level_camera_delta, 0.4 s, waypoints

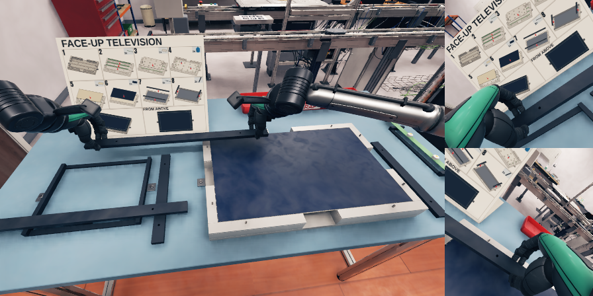R 101 370 430, -1 100 5, -12 -6 99, 21, tips 15 28 124, 24 63 126, 7 64 125, -10 42 56, -22 42 51. L -326 370 378, 0 100 6, 12 6 -99, 21, tips 15 -29 124, 23 -65 125, 7 -65 125, -10 -42 56, -22 -42 51. Base. Head -6 40. Camera 444, 1 72 69, 100 -1 0

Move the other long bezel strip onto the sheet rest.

R353500464500500500485t502519494i498489496m499492497r500500500l501499501 L352500465500500500485t502482495i499508498m499510496r500501500l501501501 B500500500 E500499
